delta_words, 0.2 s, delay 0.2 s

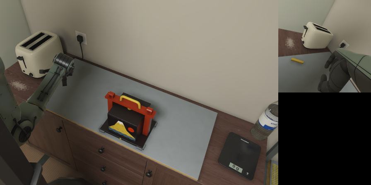R -343 853 878, -6 100 3, -22 -5 97, 13, tips 22 33 129, 23 78 131, 8 52 90, -13 49 79. Base. Camera 1798, 5 72 69, 100 -7 0

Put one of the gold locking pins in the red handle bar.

R left 47 down 32 away 15 ccw 5 tipleft 1 close 2t501502499i501497498m500500498r500500499 B500500500
